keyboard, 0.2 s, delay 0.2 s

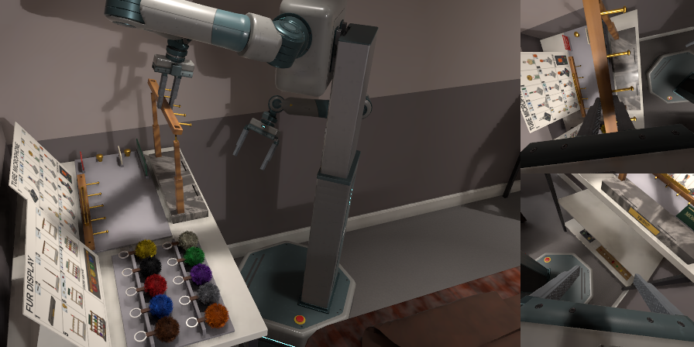R 1 1013 1660, -41 80 -44, -84 -14 52, 128. L -297 688 1469, -24 96 -10, 90 26 35, 28. Base. Camera 1828, 3 54 84, 100 -5 0

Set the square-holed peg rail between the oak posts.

L> f9 s1 x27
